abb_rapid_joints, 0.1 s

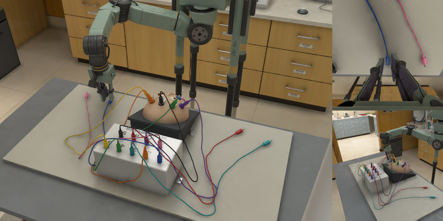R joints 76 105 -87 95 -72 100 19, 653 -242 54, -16 0 -99, 1 -100 0, 18. Torso joints 618. Base. Camera 1649 409 896, -73 -30 -62, -37 93 -2
MoveAbsJ [76.4,104.5,-87.1,95.5,-72.4,100.1,19.3], vmax, fine, tool0;
g_MoveTo 18.0;
Set_torso [618.5];
Set_base [0.0,0.0,0.0];

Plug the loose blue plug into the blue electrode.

MoveAbsJ [76.4,104.2,-87.3,95.7,-72.8,99.9,18.5], vmax, fine, tool0;
Set_base [0.0,0.1,0.0];
